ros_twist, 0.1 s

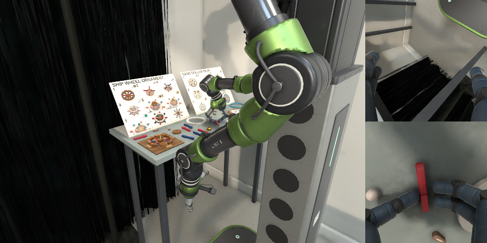R 428 -274 803, 7 8 -99, 60 79 11, 18, tips 0 -18 129, 12 17 131, -12 17 131. L 177 138 709, 34 -60 -72, -17 71 -68, 126, tips 0 75 145, 12 -74 147, -12 -74 147. Base. Camera -269 586 1225, 71 -61 -35, -67 -74 -4

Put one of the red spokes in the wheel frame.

right_twist: {linear: {x: 0.007, y: 0.016, z: 0.007}, angular: {x: 0.00, y: 0.00, z: 0.00}}
right_gripper: {position: 0.018}
right_thumb: {thumb_x: 0.000, thumb_y: 0.000, thumb_z: 0.000}
right_index: {index_x: 0.000, index_y: 0.000, index_z: 0.000}
right_middle: {middle_x: 0.000, middle_y: 0.000, middle_z: 0.000}
left_twist: {linear: {x: 0.000, y: 0.000, z: 0.000}, angular: {x: 0.00, y: 0.00, z: 0.00}}
left_gripper: {position: 0.126}
left_thumb: {thumb_x: 0.000, thumb_y: 0.000, thumb_z: 0.000}
left_index: {index_x: 0.000, index_y: 0.000, index_z: 0.000}
left_middle: {middle_x: 0.000, middle_y: 0.000, middle_z: 0.000}
cmd_vel: {linear: {x: 0.000, y: 0.000}, angular: {z: 0.00}}
